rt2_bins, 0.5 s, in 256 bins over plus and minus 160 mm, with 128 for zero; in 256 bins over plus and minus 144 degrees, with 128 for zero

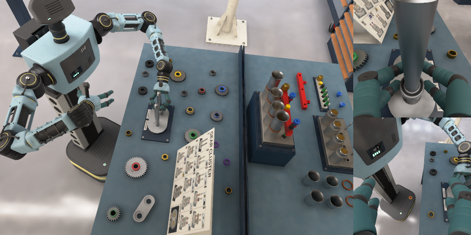R 329 -135 1205, -42 70 -57, 86 52 0, 112, tips 19 -66 131, 19 66 131, -19 66 131, -19 -66 131. L 490 105 954, 32 -80 -50, -93 -38 1, 13, tips 19 17 128, 19 -12 127, -19 -26 131, -19 26 130. Base. Camera 947 -588 2113, -25 49 -83, 87 49 3

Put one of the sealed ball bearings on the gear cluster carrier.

0 128 128 128 128 128 128 0 128 128 128 128 128 128 128 128 128 128 128 128 128 128 109 128 128 128 174 128 140 130 128 114 131 128 114 132 128 142 131 128 128 128
